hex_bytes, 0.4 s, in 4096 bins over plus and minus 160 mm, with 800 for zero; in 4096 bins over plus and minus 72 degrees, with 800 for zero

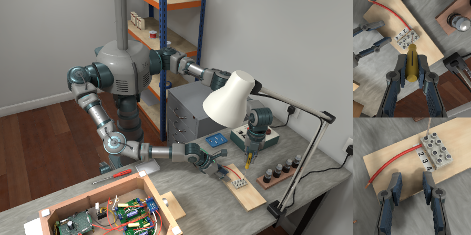R 251 946 803, 74 67 4, 5 0 -100, 32. L 327 811 779, 0 100 -1, 96 0 -27, 15. Base. Camera 981, 2 61 79, 100 -3 0

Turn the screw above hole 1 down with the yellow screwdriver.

800800800800800800AB38117E88268067FDA43FFF800800800
